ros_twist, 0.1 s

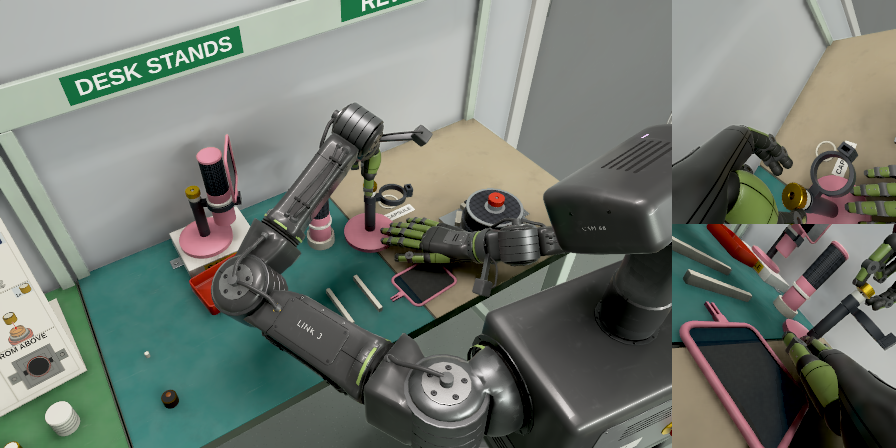R 421 19 764, 31 16 -94, 72 60 34, 30, tips 56 104 75, 27 143 97, 4 155 100, -17 145 98, -40 122 85. L 533 91 937, 1 -1 -100, -90 43 -1, 44, tips 15 -17 124, 24 -75 125, 7 -75 125, -10 -40 66, -21 -39 60. Base. Camera -218 433 1647, 67 -24 -71, -38 -92 -4

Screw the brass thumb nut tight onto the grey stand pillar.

right_twist: {linear: {x: 0.000, y: 0.000, z: 0.000}, angular: {x: 0.00, y: 0.00, z: 0.00}}
right_gripper: {position: 0.016}
right_thumb: {thumb_x: 0.000, thumb_y: 0.000, thumb_z: 0.000}
right_index: {index_x: 0.000, index_y: 0.000, index_z: 0.000}
right_middle: {middle_x: 0.000, middle_y: 0.000, middle_z: 0.000}
right_ring: {ring_x: 0.000, ring_y: 0.000, ring_z: 0.000}
right_little: {little_x: 0.000, little_y: 0.000, little_z: 0.000}
left_twist: {linear: {x: 0.065, y: 0.019, z: 0.002}, angular: {x: 0.00, y: 0.00, z: 0.00}}
left_gripper: {position: 0.031}
left_thumb: {thumb_x: 0.000, thumb_y: 0.000, thumb_z: 0.000}
left_index: {index_x: 0.000, index_y: 0.000, index_z: 0.000}
left_middle: {middle_x: 0.000, middle_y: 0.000, middle_z: 0.000}
left_ring: {ring_x: 0.000, ring_y: 0.000, ring_z: 0.000}
left_little: {little_x: 0.000, little_y: 0.000, little_z: 0.000}
cmd_vel: {linear: {x: 0.000, y: 0.000}, angular: {z: 0.00}}
